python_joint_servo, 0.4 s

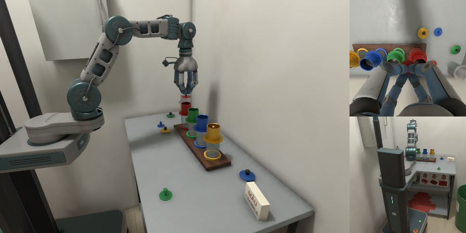R joints 5 -23 28 70 1 82 -36, 648 120 246, 0 0 -100, 59 80 0, 8, tips 0 -13 157, 14 0 158, 0 14 157, -13 0 157. Torso joints 587. Camera 453 -749 486, 14 91 -39, 99 -17 -3
arm.servo_j([0.095, -0.407, 0.492, 1.220, 0.009, 1.431, -0.631])
arm.gripper.move(0.008)
arm.move_thumb(0.000, -0.013, 0.157)
arm.move_index(0.014, 0.000, 0.158)
arm.move_middle(0.000, 0.014, 0.157)
arm.move_ring(-0.013, 0.000, 0.157)
torso.move(0.587)

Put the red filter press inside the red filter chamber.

arm.servo_j([0.029, -0.406, 0.595, 1.193, 0.001, 1.352, -0.558])
arm.gripper.move(0.000)
arm.move_thumb(0.000, -0.004, 0.152)
arm.move_index(-0.003, 0.000, 0.149)
arm.move_middle(0.000, -0.001, 0.150)
arm.move_ring(0.003, 0.000, 0.149)
